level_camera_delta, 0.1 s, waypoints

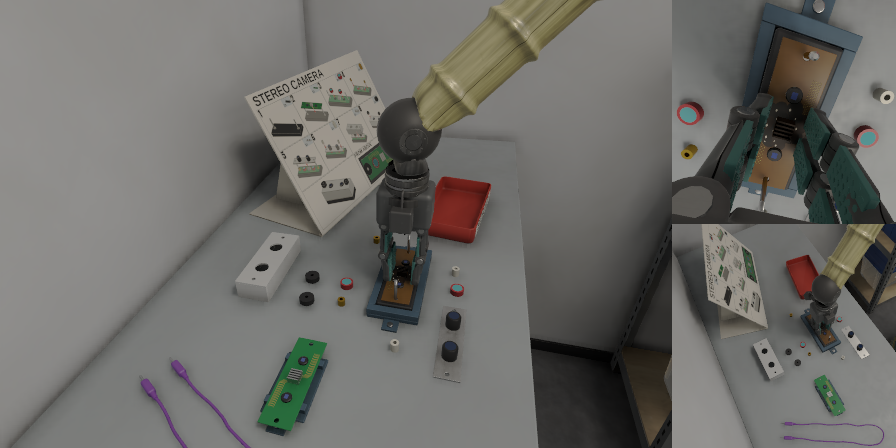R 88 452 575, 0 100 0, 96 0 -29, 32. Camera 498, -3 54 84, 100 5 0

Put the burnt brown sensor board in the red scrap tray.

R499499501500500500480
